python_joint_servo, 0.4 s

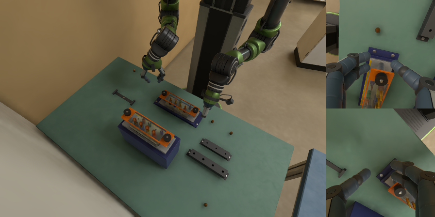R joints -31 -13 125 -38 -97 -115, 377 -122 107, 0 1 -100, -72 70 1, 34, tips 0 -26 146, 12 25 147, -12 25 147. L joints -11 -20 128 -13 -70 -161, 389 183 94, 0 -1 -100, 99 14 0, 34, tips 0 26 146, 12 -25 147, -12 -25 147. Torso joints 731. Base. Camera 825 255 763, -43 -31 -85, -56 83 -2
right.servo_j([-0.538, -0.224, 2.175, -0.670, -1.700, -2.009])
right.gripper.move(0.034)
right.move_thumb(0.000, -0.026, 0.146)
right.move_index(0.012, 0.025, 0.147)
right.move_middle(-0.012, 0.025, 0.147)
left.servo_j([-0.193, -0.355, 2.238, -0.219, -1.219, -2.805])
left.gripper.move(0.034)
left.move_thumb(0.000, 0.026, 0.146)
left.move_index(0.012, -0.025, 0.147)
left.move_middle(-0.012, -0.025, 0.147)
torso.move(0.731)
base.move(0.000, 0.000, 0.000)

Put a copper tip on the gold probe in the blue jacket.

right.servo_j([-0.206, -0.403, 2.237, -0.638, -1.534, -2.040])
right.move_index(0.012, 0.025, 0.146)
right.move_middle(-0.012, 0.026, 0.147)
left.servo_j([-0.063, -0.419, 2.130, -0.288, -1.071, -2.694])
left.move_middle(-0.012, -0.026, 0.147)
